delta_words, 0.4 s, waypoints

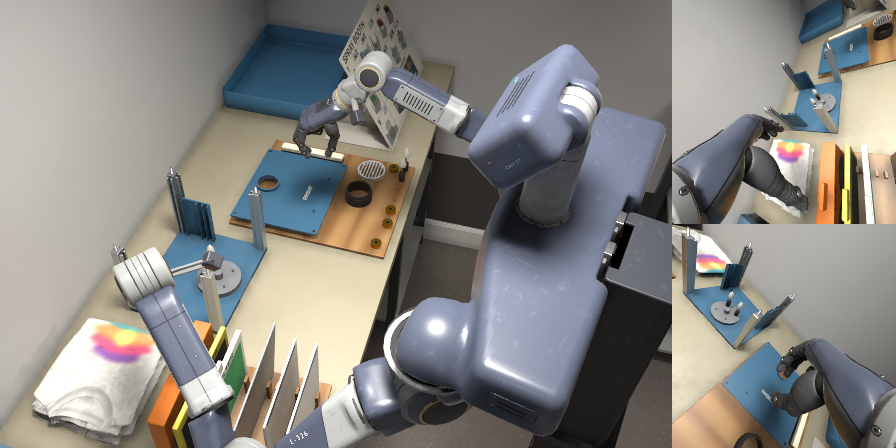R -41 1024 1212, -1 100 3, -100 -1 5, 29, tips 15 25 125, 23 69 126, 7 69 126, -10 40 66, -22 39 60. L -295 973 747, 0 100 0, 37 0 -93, 96, tips 15 12 123, 21 -106 124, 4 -106 125, -13 -107 122, -28 -104 102. Base. Camera 2055, 0 72 69, 100 0 0

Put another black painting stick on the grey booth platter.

R right 114 down 42 away 79 tipnear 1 ccw 1 close 1t500501500m500500500r500500499l500500500 L right 0
